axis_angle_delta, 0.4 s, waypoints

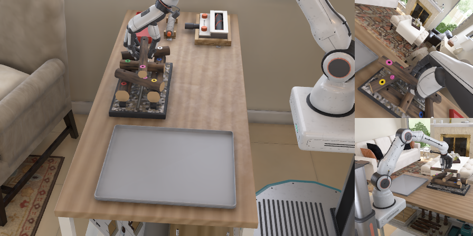R 757 -168 200, -1 0 -100, 99 15 -1, 27, tips 23 42 176, 30 90 178, 6 90 178, -18 89 172, -39 87 155. Base. Camera 515 1390 1072, 5 -80 -60, -100 -8 2

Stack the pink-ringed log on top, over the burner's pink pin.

position: 1.4 -3.9 -0.8; rotation: 0.02 -0.05 1.00 7.9; gripper: 1.3; thumb: 0.0 3.6 -1.3; index: -0.2 -2.2 -0.8; middle: 0.0 -1.0 -0.4; ring: 0.0 -0.5 -0.2
base: 0.0 0.0 0.0
